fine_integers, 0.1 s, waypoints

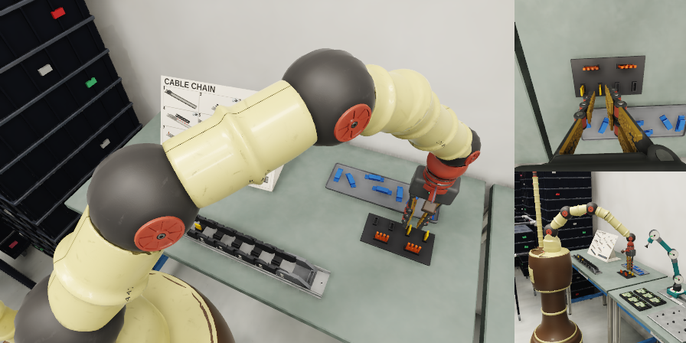R 613 -424 67, 1 1 -100, 0 100 1, 22. Base. Camera 37 -313 824, 56 35 -75, 45 -89 -8
61268,-42409,6736,68,31337,147,2200,0,0,0

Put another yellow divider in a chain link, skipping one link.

61268,-42404,4569,-97,31386,143,2199,0,1,0
